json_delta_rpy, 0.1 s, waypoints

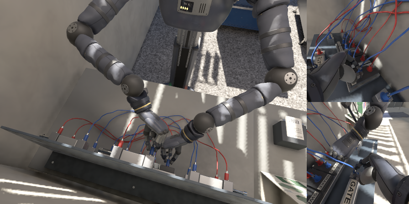R 643 -35 258, 77 -3 -63, 4 100 0, 0, tips 16 36 124, 23 58 127, 7 45 63, -10 43 56, -22 41 51. L 643 30 118, 73 5 -68, 6 99 15, 1, tips 16 -36 124, 16 -58 125, 6 -45 63, -11 -43 56, -22 -42 51. Base. Camera 780 11 848, -46 -13 -88, -24 97 -1

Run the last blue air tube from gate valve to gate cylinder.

{"right": {"position": {"x": 8.3, "y": -2.4, "z": -3.1}, "rotation": {"roll": 0.1, "pitch": 0.1, "yaw": 0.5}, "thumb": {"thumb_x": 2.6, "thumb_y": 27.4, "thumb_z": -12.5}, "index": {"index_x": -1.8, "index_y": -29.2, "index_z": -15.0}, "middle": {"middle_x": 0.0, "middle_y": 0.4, "middle_z": 0.2}, "ring": {"ring_x": -0.1, "ring_y": -0.1, "ring_z": 0.2}, "little": {"little_x": 0.6, "little_y": -0.9, "little_z": 0.8}}, "left": {"position": {"x": 8.9, "y": 1.8, "z": -1.6}, "rotation": {"roll": 0.0, "pitch": -0.8, "yaw": 0.5}, "grip": 0.00, "thumb": {"thumb_x": 1.5, "thumb_y": -25.0, "thumb_z": -10.0}, "index": {"index_x": 4.0, "index_y": 24.0, "index_z": -11.0}, "middle": {"middle_x": 0.0, "middle_y": 0.0, "middle_z": -1.0}, "ring": {"ring_x": 0.6, "ring_y": 0.6, "ring_z": -0.3}, "little": {"little_x": 0.4, "little_y": 0.2, "little_z": 0.5}}, "base": {"forward": 0.5, "left": 0.0, "turn_left": 0.0}}
